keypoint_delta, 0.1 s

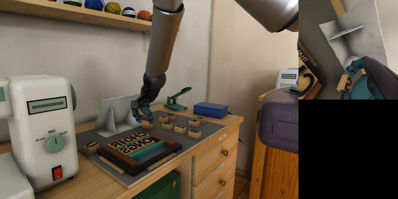R -18 244 744, 30 88 37, -78 0 63, 38, tips 15 20 124, 24 72 126, 7 72 125, -10 40 61, -21 40 55. Base. Camera 1062, 0 20 98, 100 1 0

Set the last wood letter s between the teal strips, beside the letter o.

R532485499478501524494501494t501512498i499494499m500494498r500500498l500501498 B500500500
